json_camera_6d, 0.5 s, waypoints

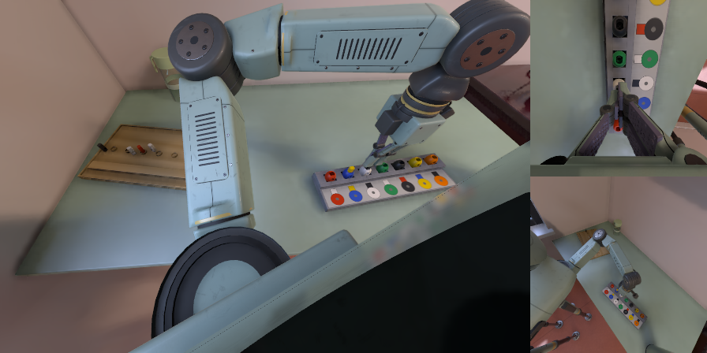R 264 -42 431, 0 54 84, 19 83 -53, 0. Base. Head -27 57. Camera 428, 0 -54 -84
{"arm": {"position": [0.264, -0.042, 0.431], "rotation": [0.981, -0.163, 0.105, 0.194, 0.826, -0.530], "gripper": 0.000}, "base": [0.000, 0.000, 0.000], "head": [-0.469, 0.998]}

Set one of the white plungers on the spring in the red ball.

{"arm": {"position": [0.069, -0.077, 0.434], "rotation": [1.000, 0.023, -0.011, -0.025, 0.841, -0.540], "gripper": 0.018}, "base": [0.000, 0.000, 0.000], "head": [-0.469, 0.999]}
